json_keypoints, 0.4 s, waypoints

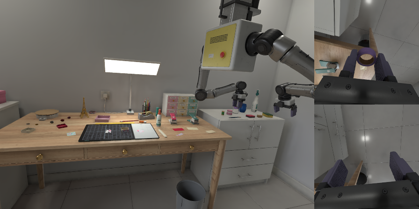R 415 -182 995, 38 0 -93, 0 -100 0, 94. L 304 120 969, 0 1 -100, 0 -100 -1, 40. Base. Camera -797 -861 1221, 35 91 -22, 94 -34 7
{"right": {"points": [369.8, -181.9, 1106.2, 414.8, -124.8, 995.0, 415.0, -238.8, 994.9]}, "left": {"points": [304.3, 119.3, 1088.7, 304.3, 89.8, 968.5, 304.2, 150.3, 968.8]}, "base": [0.0, 0.0, 0.000]}

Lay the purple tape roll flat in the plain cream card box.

{"right": {"points": [369.7, -181.5, 1106.2, 414.7, -124.3, 995.0, 414.8, -238.3, 994.9]}, "left": {"points": [304.2, 119.4, 1088.7, 304.2, 92.3, 968.5, 304.2, 148.3, 968.9]}, "base": [0.0, 0.0, 0.177]}
